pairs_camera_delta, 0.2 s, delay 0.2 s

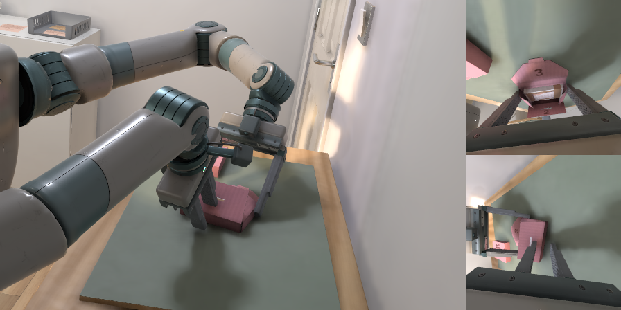R -48 95 924, 10 55 83, -37 80 -48, 35. L -12 82 1009, -35 87 -35, 92 26 -29, 117. Base. Camera 486, 14 -91 -38

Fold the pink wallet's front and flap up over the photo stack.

R: position x=+4 y=+1 z=+15 rotation rx=+3.9 ry=+1.3 rz=-1.6 grip=-16 | L: position x=-1 y=+1 z=-1 rotation rx=-0.1 ry=+0.0 rz=+0.0 grip=-2 | base forward=+0 left=+0 turn_left=+0.0
